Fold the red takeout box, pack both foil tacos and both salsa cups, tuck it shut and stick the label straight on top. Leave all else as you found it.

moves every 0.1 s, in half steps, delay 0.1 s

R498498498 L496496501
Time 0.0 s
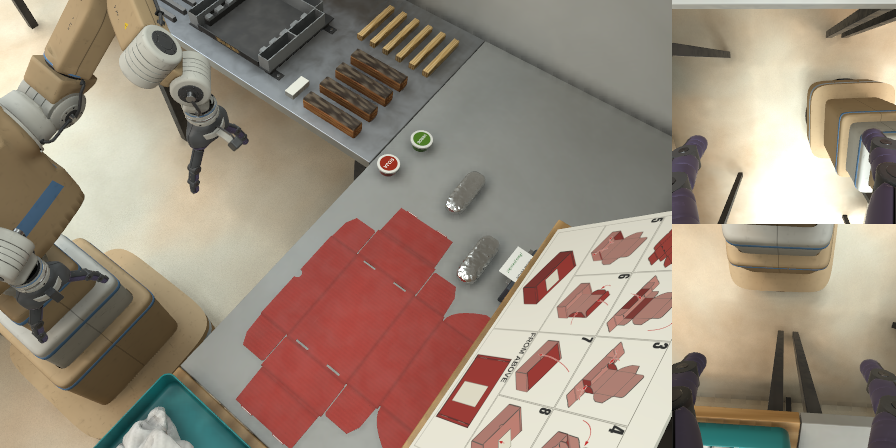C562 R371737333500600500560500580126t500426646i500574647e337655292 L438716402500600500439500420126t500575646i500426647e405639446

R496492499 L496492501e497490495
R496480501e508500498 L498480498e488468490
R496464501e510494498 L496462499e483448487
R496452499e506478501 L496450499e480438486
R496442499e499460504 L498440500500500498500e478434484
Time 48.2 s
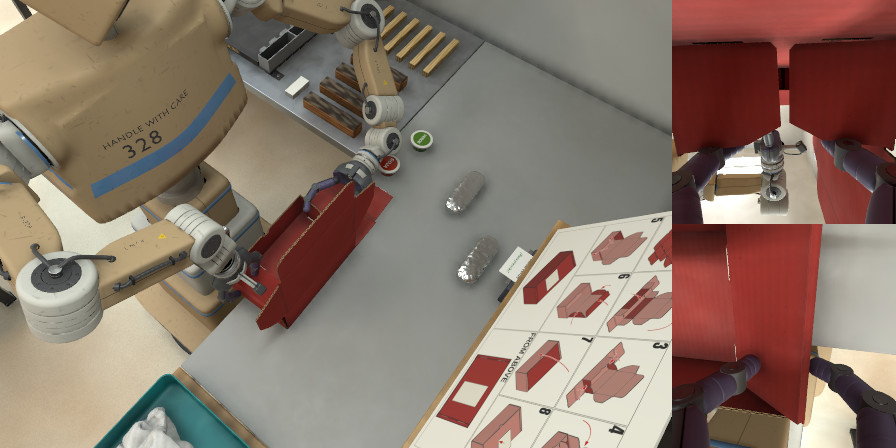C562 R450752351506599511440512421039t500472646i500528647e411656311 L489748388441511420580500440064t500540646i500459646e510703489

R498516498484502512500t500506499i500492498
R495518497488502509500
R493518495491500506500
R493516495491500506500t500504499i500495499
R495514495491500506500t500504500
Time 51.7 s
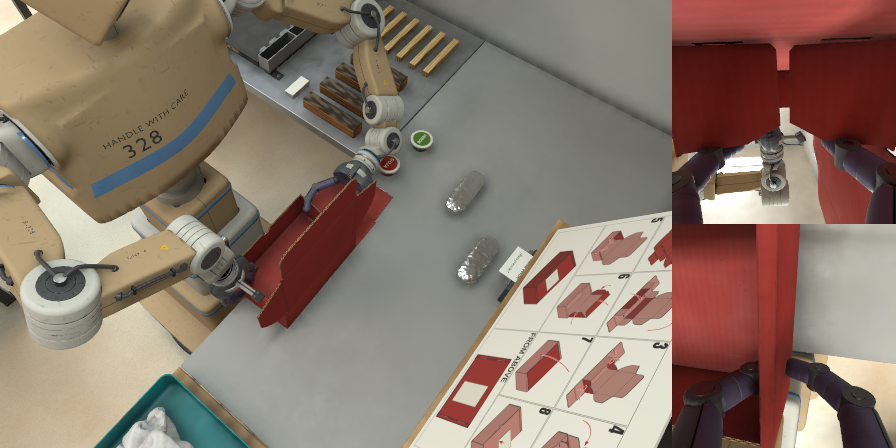C562 R448756349511598517441520422003t500487646i500507643e406661305 L490748388441512420580500440064t500540646i500459646e510703489

R496500501516500488500t500509496i500492498 L493474504505502495500t500500501i500501500
R496498501510500492500t500508496i500494498 L469460478519502484500t500495500i500506500
Ri500496499 L443460455539502471500t500493499i500509499
Rt500508497i500497500 L430466444549502464500t500493499i500509499
Rt500507497i500498500 L427470440551502462500t500502500i500498500
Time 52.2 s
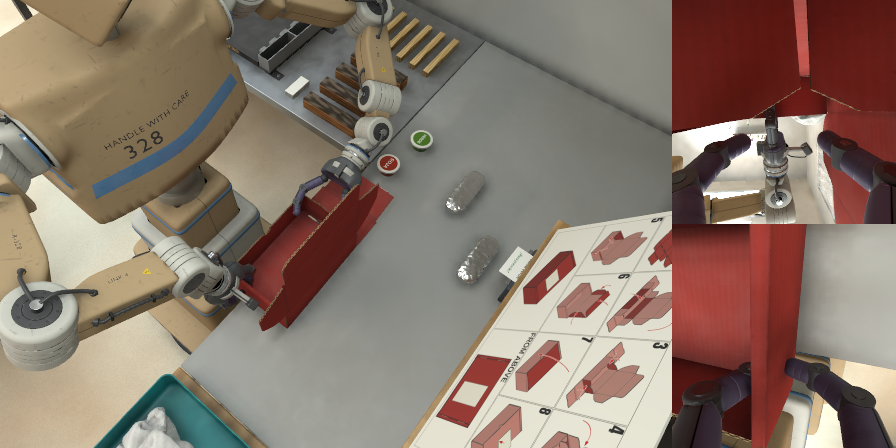C562 R448756349516596524442529424005t500486646i500508644e400663301 L480741381444541428579500439051t500534645i500467646e515694486

L428478432546500465500
L428486424540500469500
L427494420537500473500
Rt500506497 L429500420534500478500e466450321
Ri500497499 L434504423531500481500e447446338
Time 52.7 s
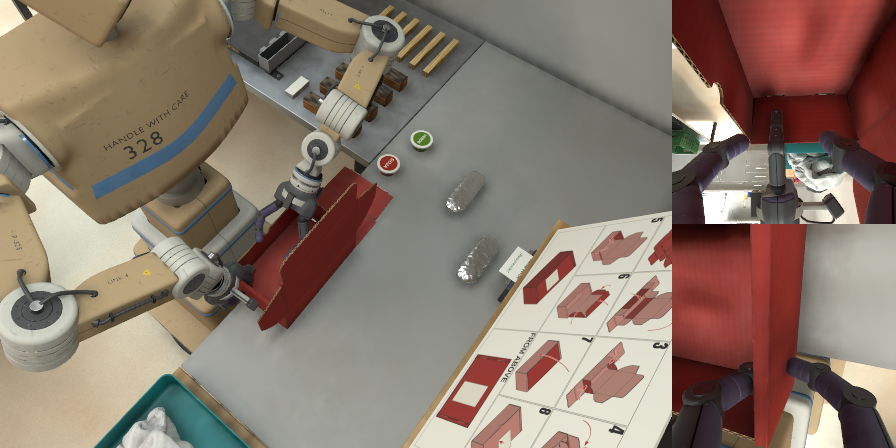C562 R448757349516596524442529424006t500486646i500509644e400663301 L461740361460577450579502439059t500538646i500462646e515684444

L442504433525500482500e432454361
L454500449519500485500
Rt500506498 L468498468512500491500
L484498485
L493498497502500498500
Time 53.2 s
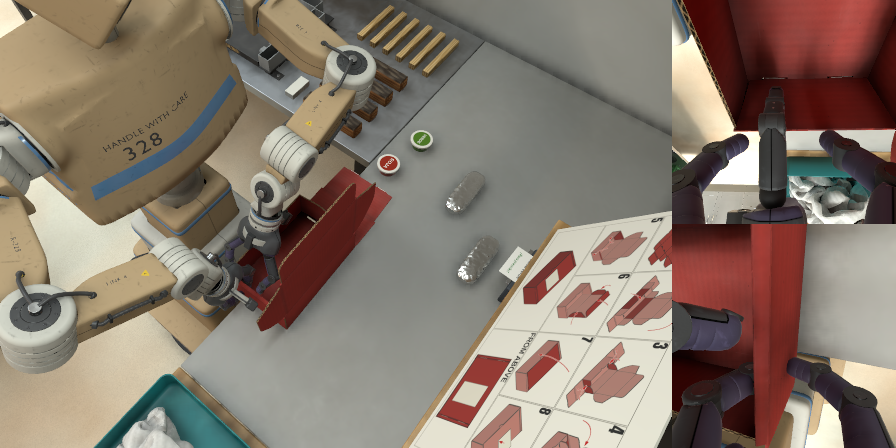C562 R448757349516596524442529424006t500486646i500509644e400663301 L451741349468587463579503439059t500538646i500462646e501676421

hold
hold
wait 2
L502498502
hold
hold
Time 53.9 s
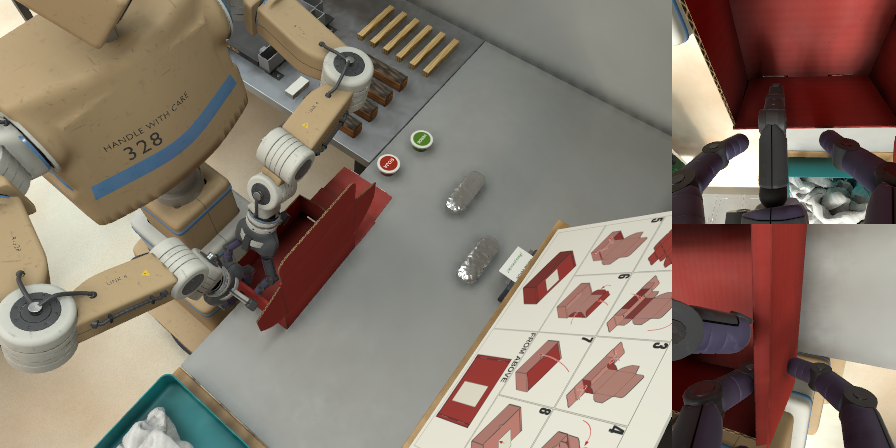C562 R448757349516596524442529424006t500487646i500509644e400663301 L451741349469588463579503439059t500538646i500462646e501675420

hold
Rt500511495i500488496 L498502502
Rt500519490i500477488 L498508502
Rt500524486i500471482 L498514502
L501518504
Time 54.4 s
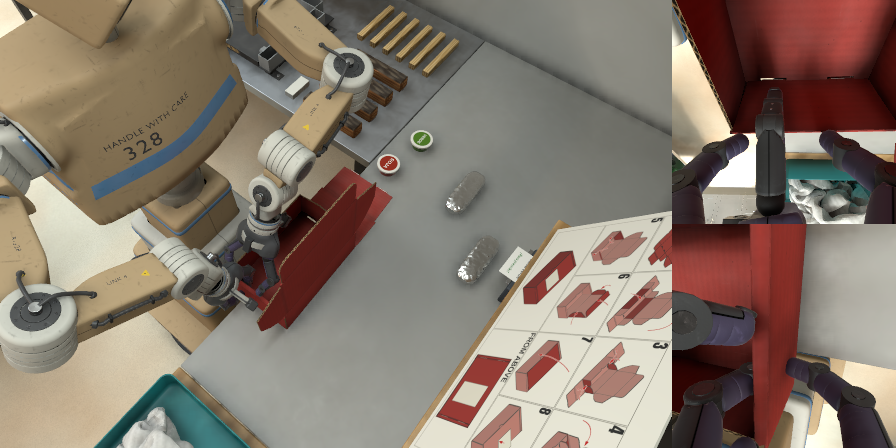C562 R448757348516596524442529424003t500488645i500508644e400663301 L451743349469588463579503439059t500538646i500462646e501677420

Rt500524487i500471483 L501518506
L501520506t500502501
Lt500503501
hold
Lt500504502
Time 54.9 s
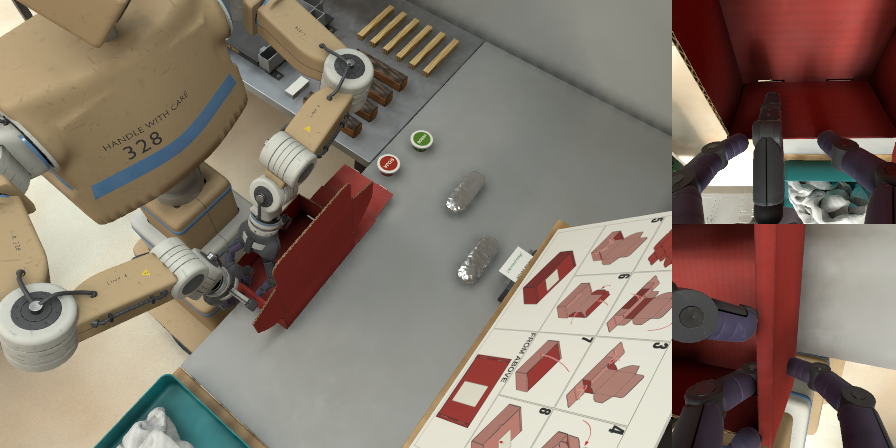C562 R447757349516596524442529424003t500489645i500508644e400664301 L451744349469587462579501439058t500536645i500462646e501678421

hold
Rt500521488i500473484 Lt500505502i500500501
R501498504498500500500t500519490i500476487 L499518504
R501502504t500517492i500479490 Lt500506502
R501504504497500503500t500515493i500481491 L499520504
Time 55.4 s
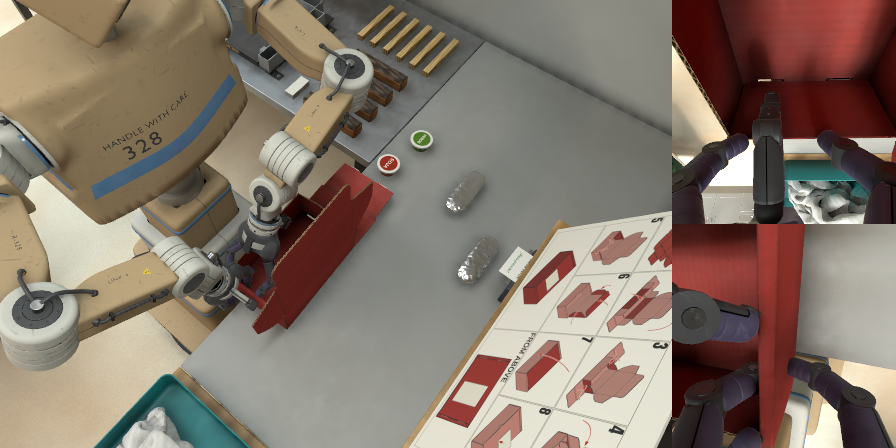C562 R447757349515596523442528423003t500489645i500509644e401664301 L451744349469587461579501439058t500537646i500462647e501678421

R501508504t500514494i500482492
R501510504497500503500t500513494i500483493 Lt500506501
R501510504497500503500i500484494 L500520502t500507501
Rt500513494i500485494
Ri500486495 Li500498500
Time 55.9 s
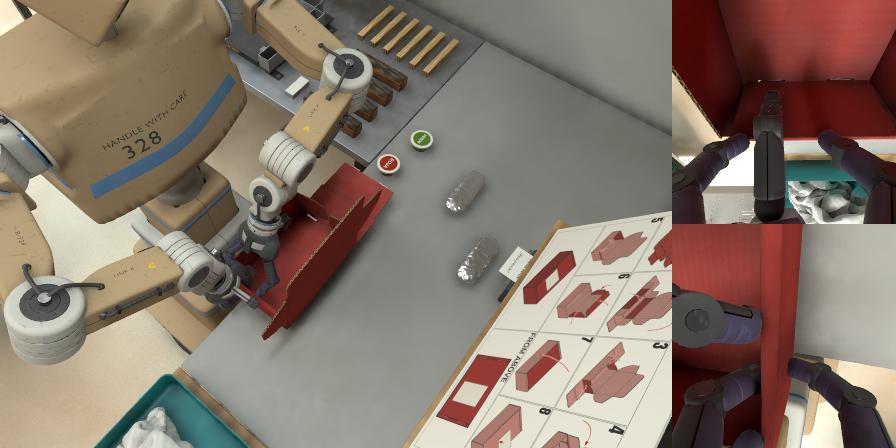C562 R447758348513597520441524423003t500489645i500509643e403663303 L451744349469587461579501439058t500537646i500463647e501678421

Rt500512495
Lt500508501
Rt500509496i500489497 Li500498501
Rt500503499i500496499 L501518504
Rt500499500i500501500 Lt500509501
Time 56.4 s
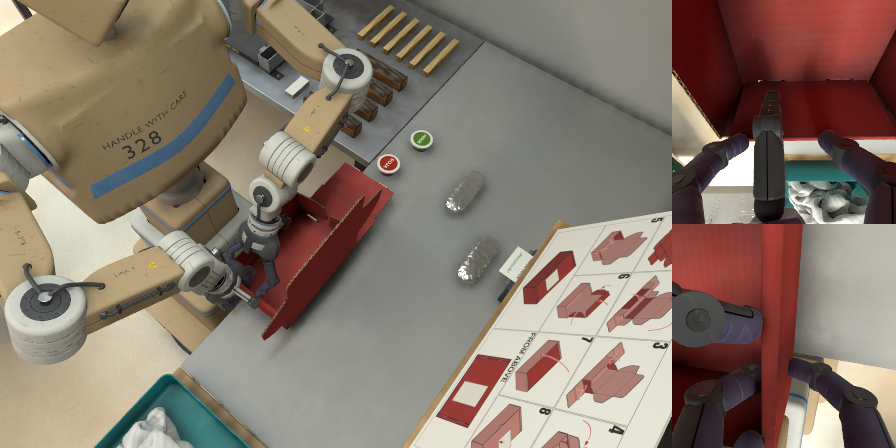C562 R447758349513597520441524423004t500489645i500510644e403663303 L451745349469587461579501439058t500537646i500462646e501678421

Rt500497500i500502500 L501518504
Rt500495500i500503500 Lt500503501
Rt500488500i500511501 L495498503t500497500
Rt500490501i500514502 Lt500495500i500501500
Ri500513502 Lt500495500
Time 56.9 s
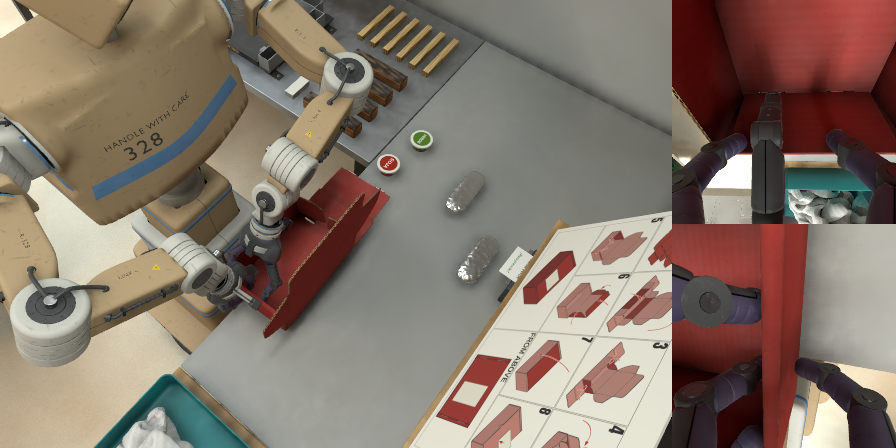C562 R448759349513597520441524423027t500477646i500521645e403664303 L451747349469588463579503439065t500542647i500460647e501679421

Ri500505501 Lt500496499
Ri500499501
L501498504
Ri500498500
hold
hold
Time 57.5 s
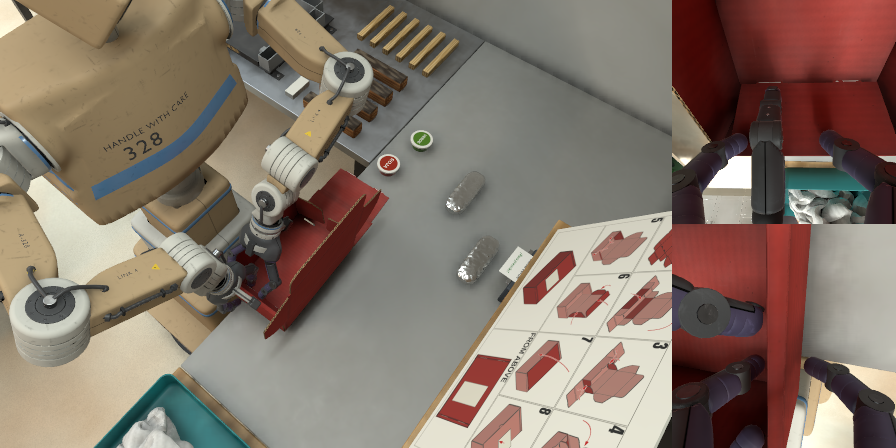C562 R448759349513597520441524423032t500475646i500525647e403664303 L451747350469588463579503439061t500538646i500461647e501679421

L502476510500498500500
L510458518497496503500t500507500i500495499
L533464540486496509500t500514500i500487499
L554480560473498516500i500488500
Rt500501499 L570486575464500522500i500492500
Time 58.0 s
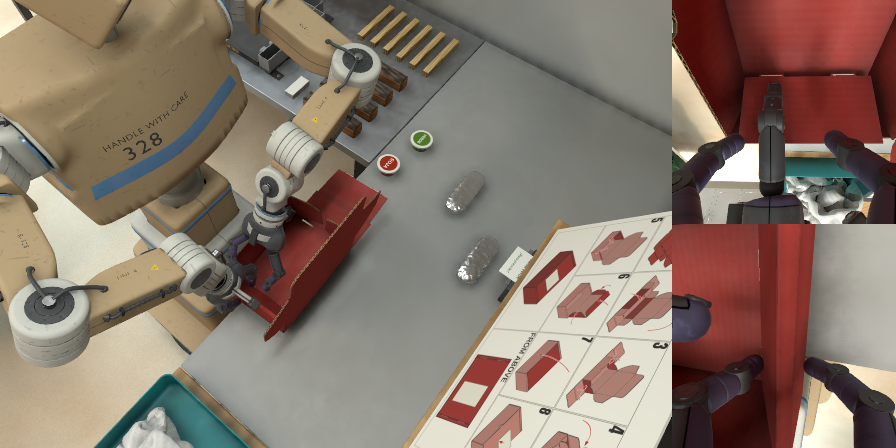C562 R447759349513597521441524423033t500475646i500524647e403664303 L456741355466583456581502441078t500548646i500453647e511681435

L575488580459500528500
L575494580457500528500t500501500
Ri500499500 L572500576457500530500
L570510575453500535500
Rt500504499i500493498 L565520572449498538500
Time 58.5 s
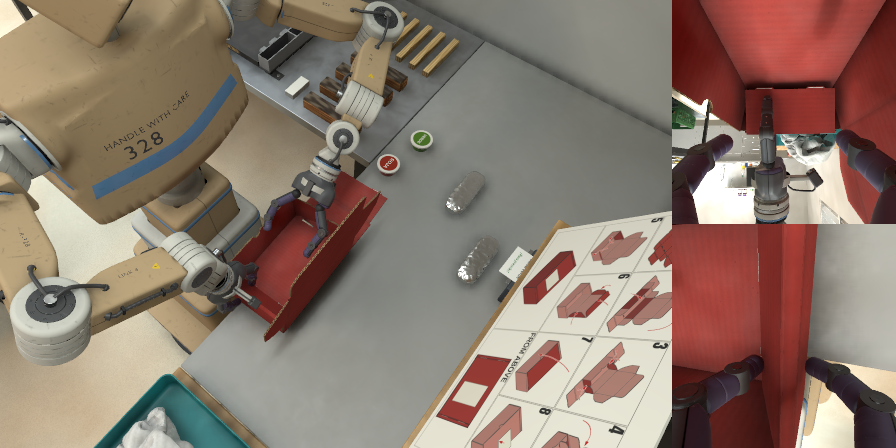C562 R448759349513597520441524423033t500475646i500525647e403664303 L476739374449551431581501441087t500552646i500448647e516694481

Rt500506498i500490497 L559524565453498537500
Rt500505499 L547526553462498531500
Ri500494499 L525532531477498517500
Rt500503500i500497500 L507538511
Rt500502500i500499500 L498530500
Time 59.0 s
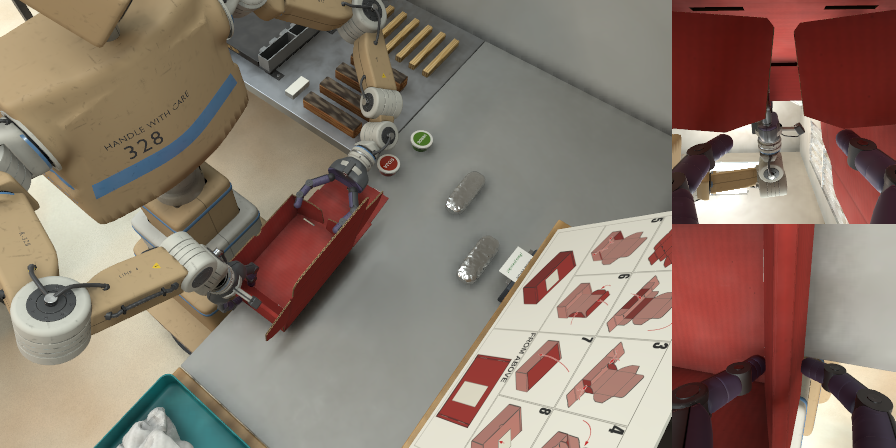C562 R448759349513597520441524423027t500477645i500521646e403664303 L488745387442513420581503441087t500552646i500448647e510703491

Rt500501500i500499500 L498516500t500494500i500506500
Ri500500501 L498514502i500511500
Rt500500499 L497516503i500505500
L498516500503500503500i500505500
Rt500499500i500500499 Li500504500
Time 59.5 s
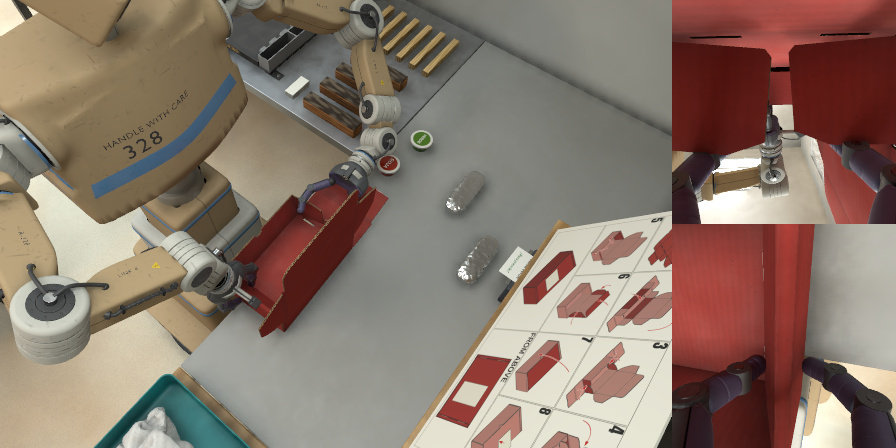C562 R448759349513597520441524423029t500477645i500523647e403664303 L487748387442512420581501441073t500545646i500455647e509704489

L498516502t500500501
L498518502t500499500
Lt500495500i500507500
Rt500502500i500499500 Lt500495499i500507499
Ri500498500 Lt500498500i500503500
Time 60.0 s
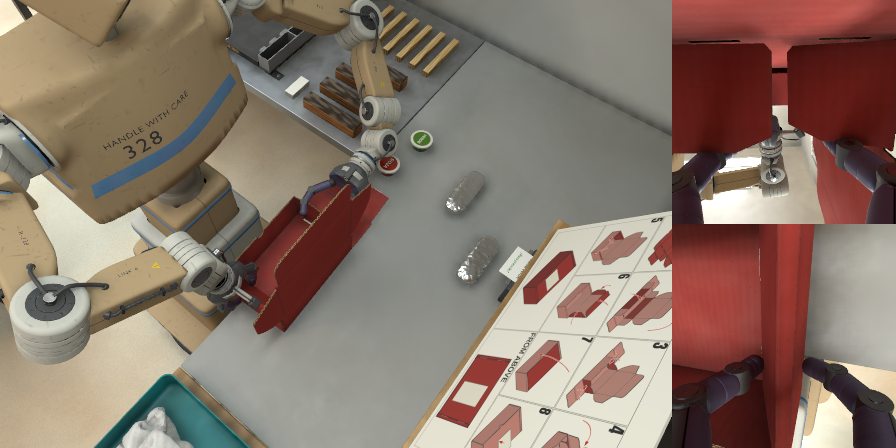C562 R448759349513597520441524423031t500475646i500523646e403664303 L488748387441512420581501441059t500539646i500463646e509704489

Rt500503500i500497500 Li500499500
R498496500498500500500t500502500i500498500 Lt500502500i500497500
R500492498480490492500t500501500i500499500 Li500497500
R503486495455476481500 Li500497500
R508478492436462479500e576454575
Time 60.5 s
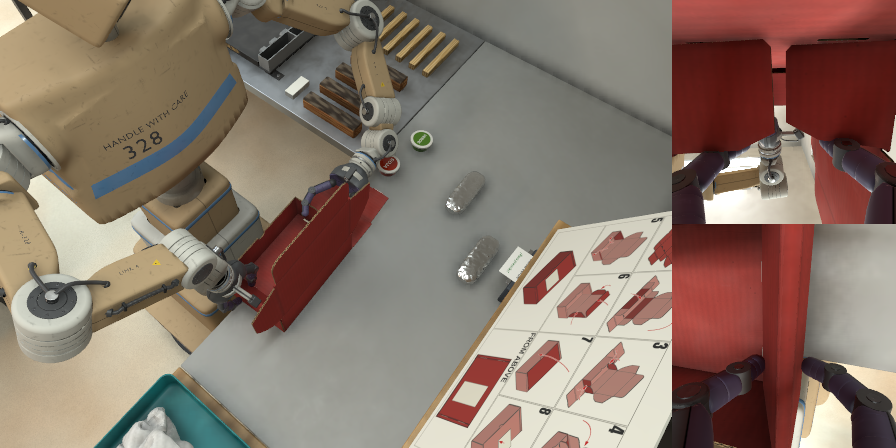C562 R448758348516598511446518417029t500476646i500522646e408661307 L488748386441511420581501441058t500538645i500464646e509704489

R514476489431450485500t500500499i500501500e589456603 Li500497500
R517476486433442486500t500498500i500503500e577468606 Lt500502500
R517478484442438488500t500501500i500501500
R517480484452440494500t500499500i500503500
R517482484459442501500t500498500i500504500
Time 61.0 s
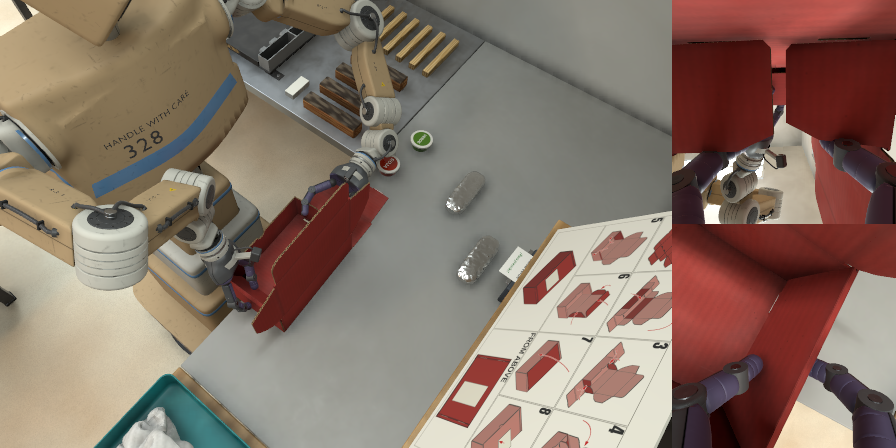C562 R453753344536588470493470405033t500474646i500524646e424653329 L488748387441511420581501441059t500538645i500463646e509704489

R515486484470444511500t500491499i500509500 Lt500502501
R513490483479446523500t500492499i500509500
R507492486485456524500t500494499i500508500
R502492489488464519500
R497496495492478512500t500502500i500498500
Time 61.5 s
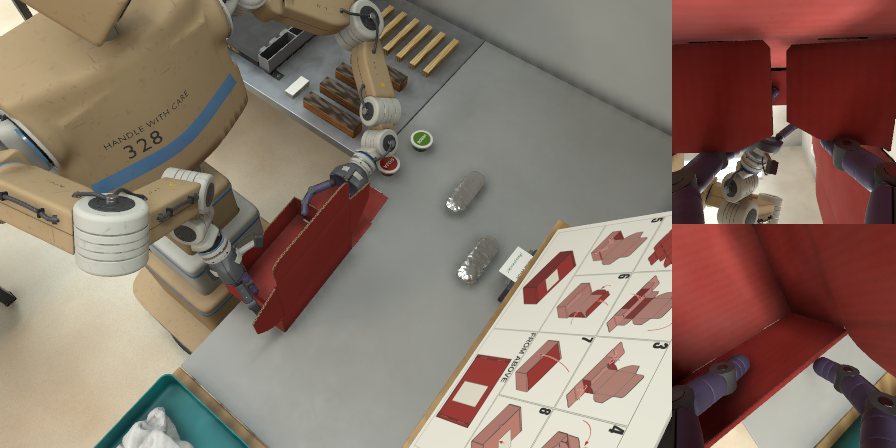C562 R457750340539586468541453422057t500461646i500535647e422649327 L488748386441511420581501441060t500539646i500462646e509704489

R495498497t500509499i500489498 Li500498501
Rt500516498i500479495
Rt500518497i500476494
Rt500510498i500487497
Rt500507499i500492499
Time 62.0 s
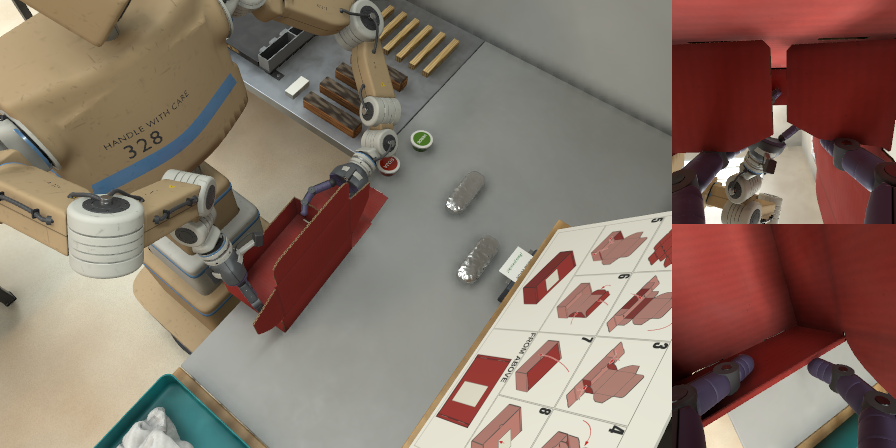C562 R457750340538587469547453426043t500467646i500526645e422649327 L488748386441511420581501441060t500539646i500462647e509704489

R496498501500498502500t500505499i500494499
R496498501496494501500
R499496504485488499500t500504500i500496500
R499494506480482500500t500503500i500497500
R500494508484480503500t500501500i500497499
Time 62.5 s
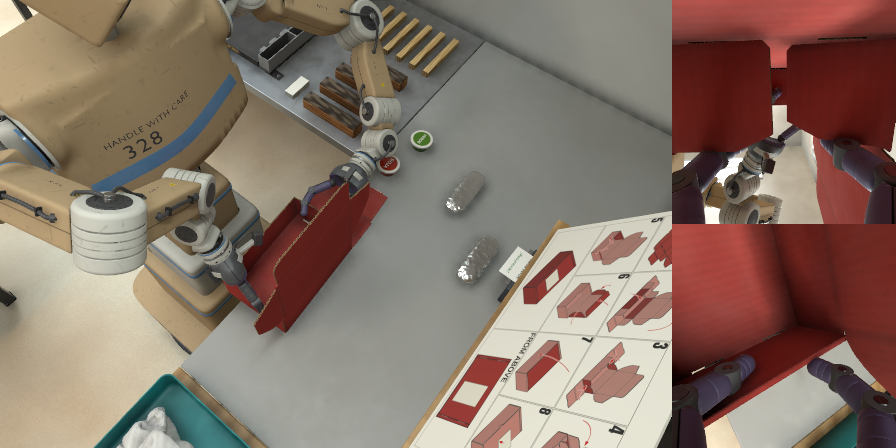C562 R457749340540585465550448431044t500469646i500530647e425649332 L488748386441511420581501441061t500539646i500462647e509704489

R497500507491482506500i500495499
R495508505495484507500t500497501i500494499
R493512506i500494499
R493514508
R493510508497488505500t500495500
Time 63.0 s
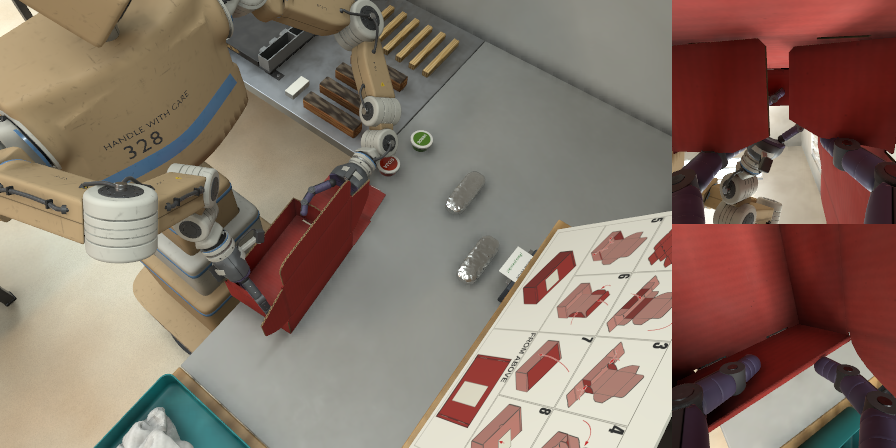C562 R458750340540584463553446434045t500473646i500535648e426651333 L488748386442511420581500441061t500539646i500461647e509704489

R493508508
Ri500492499
hold
hold
R494498501504492499500
